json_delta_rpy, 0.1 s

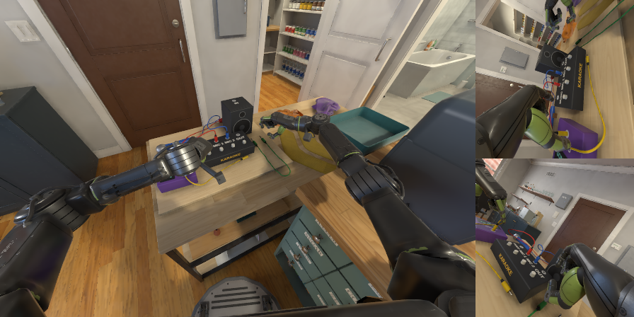R 676 -172 150, 26 58 -77, 41 65 64, 16, tips 17 25 106, 17 69 108, 6 43 74, -10 40 66, -21 39 60. L 528 103 149, 36 33 -87, -86 48 -18, 58, tips 15 3 124, 15 -97 126, 6 -43 74, -10 -40 66, -21 -39 60. Base. Camera 105 -7 576, 70 -6 -72, -8 -100 0

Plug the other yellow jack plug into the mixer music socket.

{"left": {"position": {"x": 0.3, "y": -7.0, "z": -0.5}, "rotation": {"roll": -3.0, "pitch": 1.4, "yaw": 2.5}}}
